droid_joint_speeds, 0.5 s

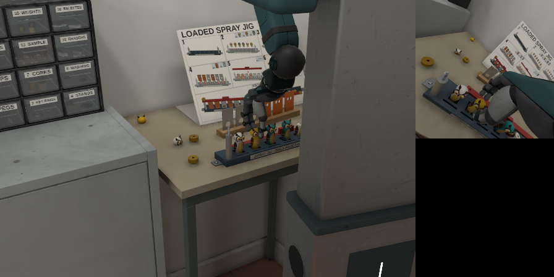R joints -7 90 125 -72 -2, 334 48 67, 1 -2 -100, 99 16 0, 36, tips 15 21 125, 24 72 125, 6 72 126. Torso joints 942. Base. Camera -693 450 551, 88 -23 -42, -27 -96 -2

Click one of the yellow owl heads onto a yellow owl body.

[0.00, 0.00, 0.00, 0.01, 0.00, 0.77, 0.000, 0.017, 0.000, 0.000, -0.011, 0.000, 0.000, -0.015, 0.000, 0.000, 0.000, 0.000, 0.000]
